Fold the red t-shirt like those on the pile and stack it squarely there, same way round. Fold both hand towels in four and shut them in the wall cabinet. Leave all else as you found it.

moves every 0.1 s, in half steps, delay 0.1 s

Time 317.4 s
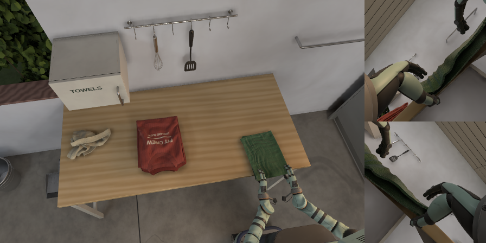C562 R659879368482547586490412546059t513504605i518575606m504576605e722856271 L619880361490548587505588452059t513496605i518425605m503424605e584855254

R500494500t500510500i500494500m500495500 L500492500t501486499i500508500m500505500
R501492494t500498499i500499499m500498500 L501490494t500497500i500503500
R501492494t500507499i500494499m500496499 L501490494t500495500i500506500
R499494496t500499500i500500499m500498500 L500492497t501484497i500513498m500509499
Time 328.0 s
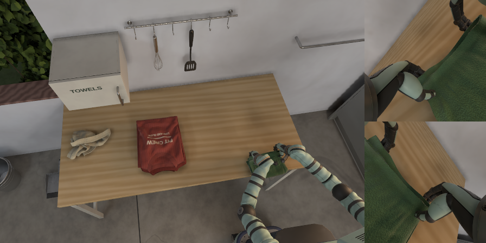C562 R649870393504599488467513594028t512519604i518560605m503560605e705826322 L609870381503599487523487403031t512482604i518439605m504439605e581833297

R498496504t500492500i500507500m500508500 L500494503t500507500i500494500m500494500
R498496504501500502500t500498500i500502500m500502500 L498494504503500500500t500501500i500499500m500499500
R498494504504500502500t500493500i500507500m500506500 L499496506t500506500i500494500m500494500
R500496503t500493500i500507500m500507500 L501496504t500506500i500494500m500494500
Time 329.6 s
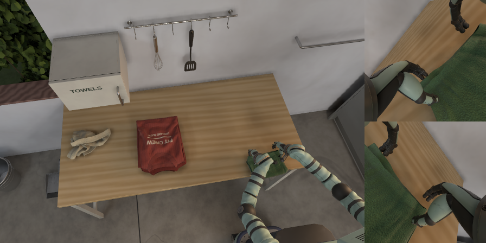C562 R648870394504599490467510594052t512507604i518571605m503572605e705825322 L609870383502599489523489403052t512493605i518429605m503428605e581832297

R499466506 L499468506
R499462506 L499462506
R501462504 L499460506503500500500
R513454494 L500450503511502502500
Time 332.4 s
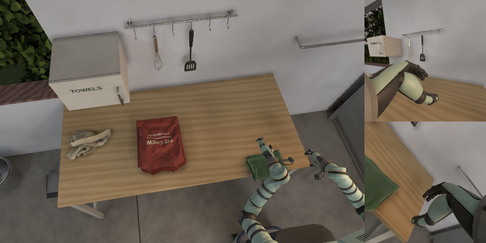C562 R681840371497598520478480595052t512507604i518572605m503572605e739839302 L611806383526557578578535448048t513491604i518431605m504430605e582838291

R525492480508502501500t501501500i500499500m500499500 L504460495520484479500t500499500e502488513
R527494479509504503500 L504462495520484479500e503488515
R526494477509504503500 L501460494521484481500e509488516
R524492478508504501500 L501460494521484481500i500501500m500501500e519492513
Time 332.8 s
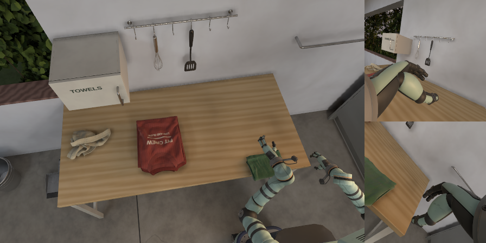C562 R687839367495596528481472594050t513508604i518571605m503571605e746841294 L611796383523538589590527465047t513490604i518431605m504431605e584835295

R525492480508504501500 L504462495520484479500t500499500e530494511
R525494480508502501500 L505462497521484478500e535494512
R524494478508502501500 L504460495521482481500
R526494477509504503500 L502460496521482481500
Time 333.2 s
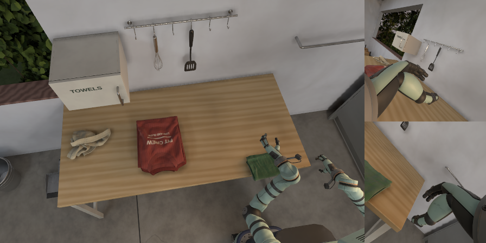C562 R692838363495594533483467593050t513508604i518571605m503571605e750841289 L612789383518523596596518478046t513490604i518431605m504431605e589834297

R527492479509504503500 L502460496520484479500
R524492478508504501500 L502462496520484479500i500501500m500501500
R522494480508502501500 L504464495519484482500
R514496488506502501500 L502476496512490489500
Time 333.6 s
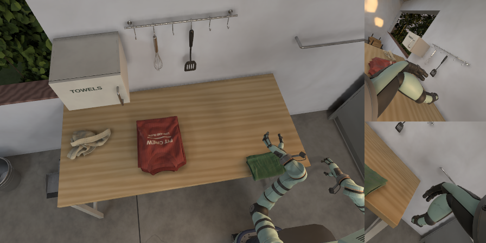C562 R699837358494591540486459590050t513508604i518571605m503571605e757841278 L612779383506504600600503494045t513489604i518432605m504432605e600832300

hold
L496498498502500499500
R496496498
hold
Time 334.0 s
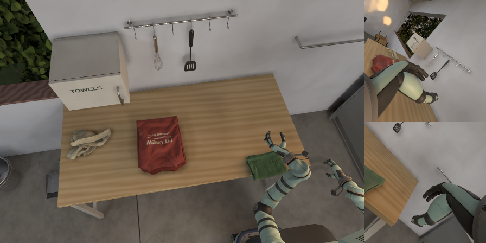C562 R700837358494591542487458590050t513508604i518571605m503571605e757841278 L613777382503500600600500497044t513489604i518432605m504432605e601831300

B501503500
B502508500
B504514500
B505520500
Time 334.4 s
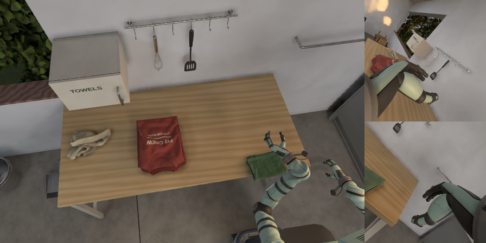C562 R699837358493591542487458590050t513508604i518571605m503571605e756841278 L612777382503500600600501497044t513489604i518432605m504432605e599831300

L490498500 B507526500
B508531500
B509536501
B511541501
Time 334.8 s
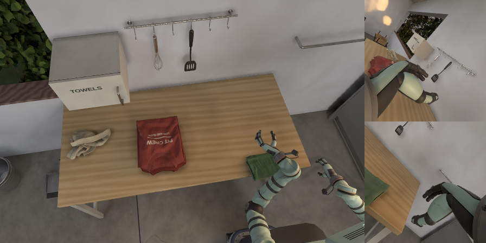C562 R685837359494591542487458590050t513508604i518571605m503571605e740841280 L598777384503500600600500497044t513489604i518432605m504432605e584831302

B512546500
B513550500
B514554500
B515558500
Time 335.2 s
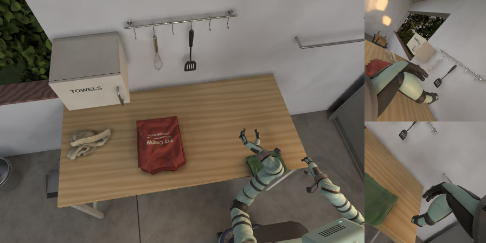C562 R667837361494591542487458590050t513508604i518571605m503571605e724841281 L580777386503500600600500497044t513489604i518432605m504432605e568831304

B516561501
B517563501
B517566500
B517568500
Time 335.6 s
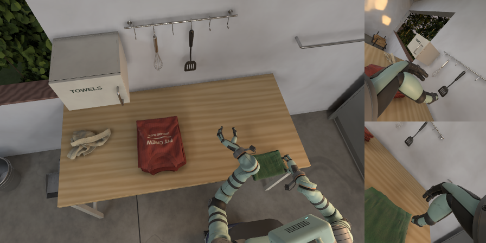C562 R639837364494591542487458590050t513508604i518571605m503571605e696841285 L552777389503500600600500497044t513489604i518432605m504432605e540831307

B518569501
B518570501
B518570500
B519570500
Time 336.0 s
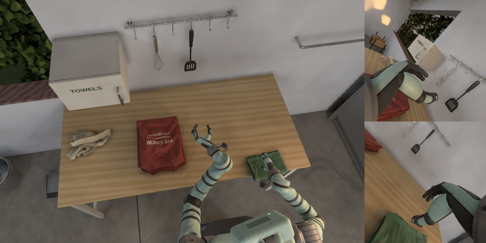C562 R607837368494591542487458590050t513508604i518571605m503571605e665841288 L520777392503500600600500497044t513489604i518432605m504432605e509831310

B519569500
B518569501
B517567501
B517565500
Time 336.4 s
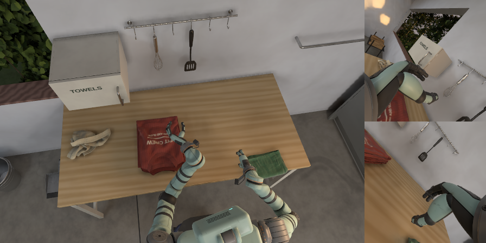C562 R572837372494591542486458590050t513508604i518571605m503571605e626841292 L484777396503500600600500497044t513489604i518432605m504432605e470831314

B516562500
B515559500
B514555501
B514552501
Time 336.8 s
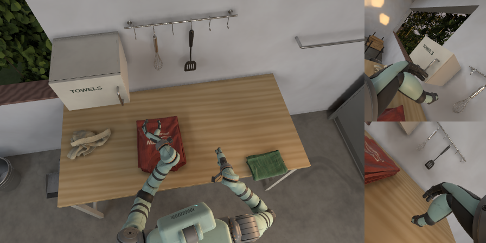C562 R544837374494591542486458590050t513508604i518571605m503571605e599841295 L456777399503500600600500497044t513489604i518432605m504432605e443831316

B513548500
B511543500
B510538500
B509534500
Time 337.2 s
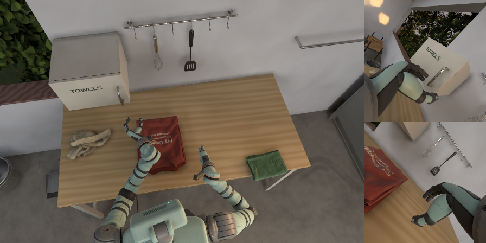C562 R522837377494591542486458590050t513508604i518571605m503571605e579841297 L435777401503500600600500497044t513489604i518432605m504432605e422831318

B507528500
B506522500
B504517500
B503511500
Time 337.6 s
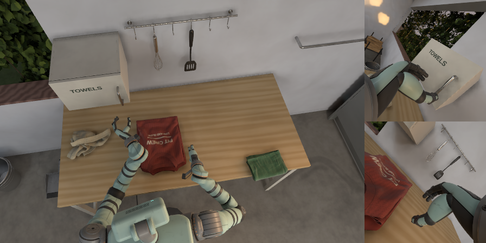C562 R511837378494591542486458590050t513508604i518571605m503571605e570841298 L424777402503500600600500497044t513489604i518432605m504432605e414831319

B501505500
hold
L505496497
hold
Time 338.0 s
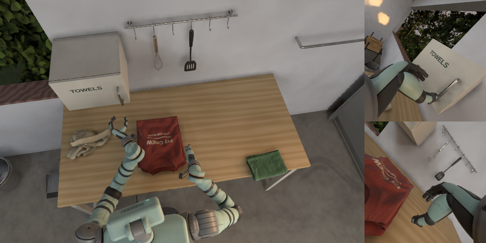C562 R508837378494591542486458590050t513508604i518571605m503571605e567841298 L421777402503500600600500497044t513489604i518432605m504432605e410831320

hold
hold
hold
hold
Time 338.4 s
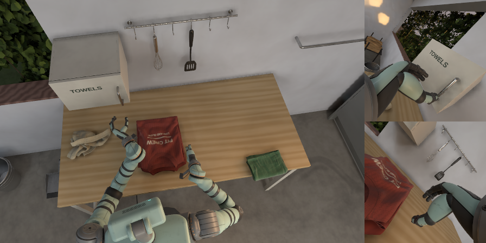C562 R509837378494591542486458590050t513508604i518571605m503571605e567841298 L421777402503500600600500497044t513489604i518432605m504432605e410831320

hold
L493496522
L487498548
L486500556
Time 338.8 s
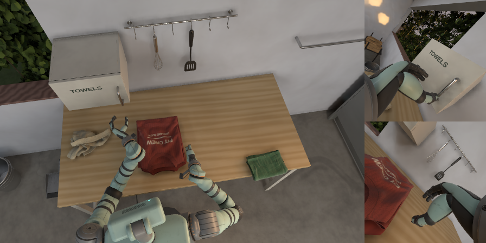C562 R509837378493591542486458590050t513508604i518571605m503571605e567841298 L421777406503500600600500497044t513489604i518432605m504432605e410829322

L486498556e487468526
L486496556e487466526
L486496554e491466526
L491498543t500499500i500501500e495470521
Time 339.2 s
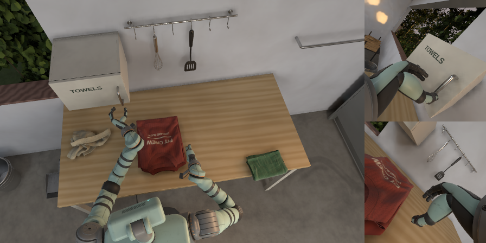C562 R509837378493591542486458590050t513508604i518571605m503571605e567841298 L418777419502500600600500498044t513489604i518432605m504432605e408822327

L496498537t500499500e500472517
L497496534502500499500t500494500i500504500m500502500e503472518
L498496533t500498500i500502500e503472518
L498498533500500500500t500493500i500504500m500503500
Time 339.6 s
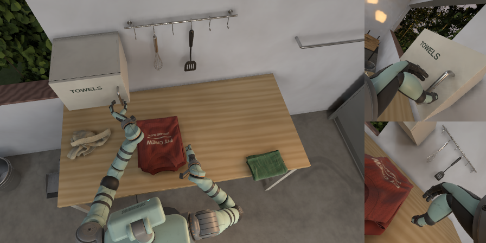C562 R509837378493591542486458590050t513508604i518571605m503571605e567841298 L418777427502500600600500498042t513488604i518434605m504433605e408817330

L497498531t500501500i500499500m500501500
L497496517i500499500
hold
L498496497
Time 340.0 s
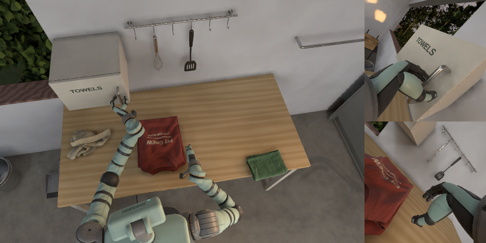C562 R509837378493591542486458590050t513508604i518571605m503571605e567841298 L418777434502500600600500498038t513485605i518435605m504435605e409812333

Lt500498500i500503500m500502500
Lt500492499i500505499m500503499
Lt500498500i500502500m500502500
Lt500491498i500505499m500503499
Lt500499500i500501500m500502500
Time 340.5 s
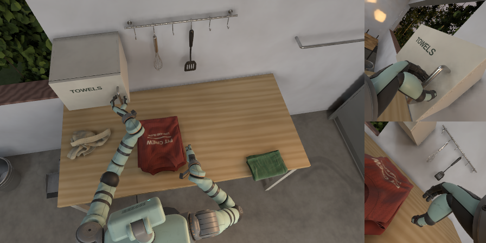C562 R509837378493591542486458590050t513508604i518571605m503571605e567841298 L418777434502500600600500498032t513482604i518438605m504437605e409812333

Lt500497500i500502500m500501500
Lt501489498i500507499m500504500
Lt500499500i500501500m500500501
Lt501491498i500507499m500504499
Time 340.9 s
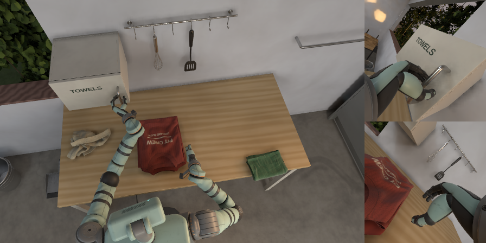C562 R509837378493591542486458590050t513508604i518571605m503571605e567841298 L418777434502500600600500498021t513475603i518443604m504440605e409812333

Lt499504501i500499501m500501500
Lt500497500i500502500m500502500
Lt501487496i500508498m500505499
Lt500501501i500502500m500504500
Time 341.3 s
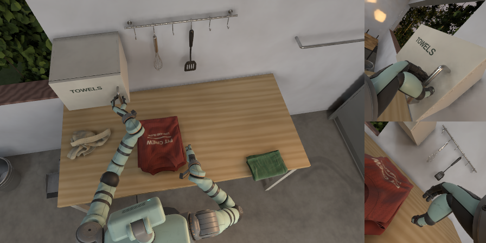C562 R509837378493591542486458590050t513508604i518571605m503571605e567841298 L418777434502500600600500498018t513474603i518444605m504442605e409812333

Lt500499500i500502500m500501500
Lt500493498i500505499m500503499
Lt502480492i499513496m500507498
Lt501485495i499510497m500506499
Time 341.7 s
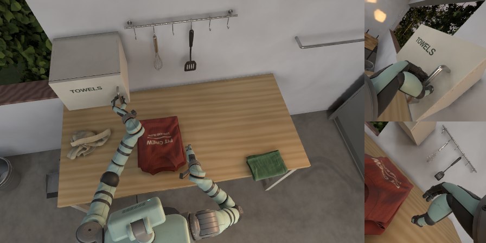C562 R509837378493591542486458590050t513508604i518571605m503571605e567841298 L418777434502500600600500498010t513470603i518449604m504445604e409812333

Lt502481491i499511495m500507498
hold
Lt503481489i500511494m500504498
Lt504480488i500512494
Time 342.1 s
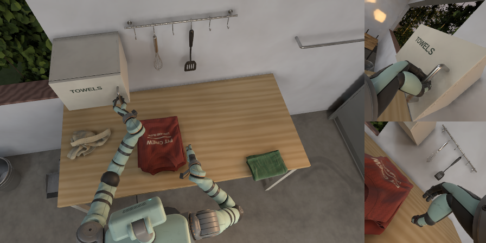C562 R509837378493591542486458590050t513508604i518571605m503571605e567841298 L419777434503500600600500497000t513462601i516456602m504453602e409812333

Lt504477486i500515493m500505498
hold
Li500516493
Lt505476486i500516492m500504499
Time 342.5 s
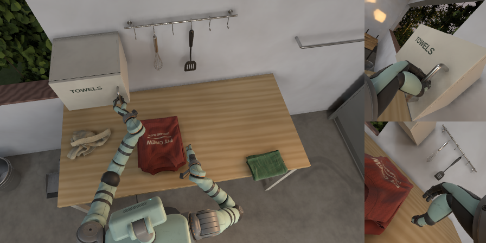C562 R509837378493591542486458590050t513508604i518571605m503571605e567841298 L419777434502500600600500498000t512462601i517457603m503457601e409812333

Li499517491
Lt506475485
Lt506474485i499517491m501504499
Li498517491
hold
L493498493i498518490m500504498
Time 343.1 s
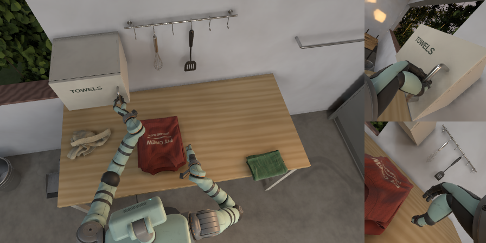C562 R509837378493591542486458590050t513508604i518571605m503571605e567841298 L419777434502500600600500498000t513462601i518457603m504458602e409812333

L495496493t506473484
L499496491500502500500i498519490
L498498487500504500500i498520489
L496498481500504500500m500505498
L496496473500504500500i498522488
